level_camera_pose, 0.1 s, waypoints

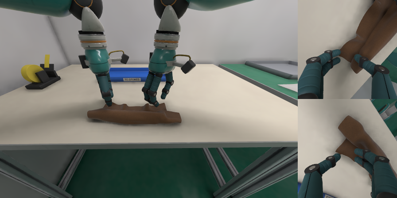R 33 181 270, -6 100 -4, -68 -7 -73, 33, tips 0 -25 144, 12 25 146, -12 25 146. L -135 182 274, 0 100 -4, 41 -4 -91, 33, tips 0 26 145, 12 -24 146, -12 -25 146. Base. Head 0 34. Camera 224, 0 56 83, 100 0 0
R508545318494600496432493427033t500500500i500500500m500500500 L466546319500600496541496409033t500500500i500500500m500500500 B500500500 E500500

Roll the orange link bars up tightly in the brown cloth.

R508545318494600495431493428034t500496501i500502501m500502501 L466546318500600495542496409038t500502500i500498500m500498500 E503497
